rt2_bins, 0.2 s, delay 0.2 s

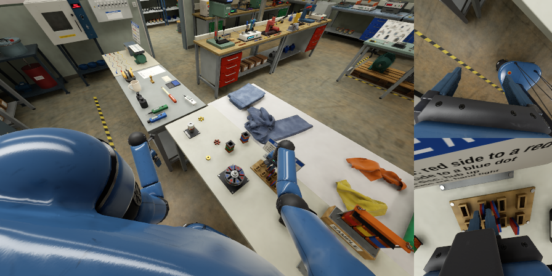R 633 -179 54, 0 0 -100, -50 -87 0, 14. L 342 495 131, 5 4 -100, -7 -100 -5, 94. Base. Camera 100 30 862, 57 25 -78, 40 -92 0

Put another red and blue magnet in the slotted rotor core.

0 128 128 128 128 128 128 254 128 128 128 128 128 128 0 128 128 128
